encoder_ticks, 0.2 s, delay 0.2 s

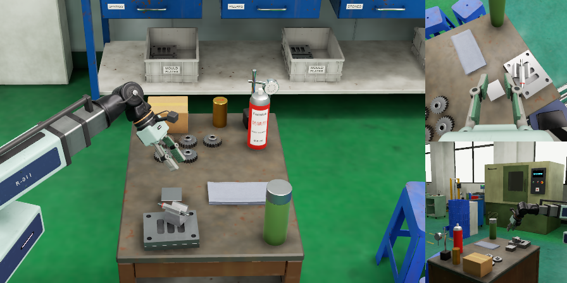R joints -66 95 54 51 -37 -84 -107, 422 495 164, 63 -8 -78, -12 -99 0, 33. Torso joints 578. Base. Camera 912 -866 1263, -22 78 -58, 96 28 1
1299,3132,54,51,1622,1096,834,33,578,0,0,2048

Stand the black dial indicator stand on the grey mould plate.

1273,3138,107,104,1628,1118,803,34,578,0,0,2048
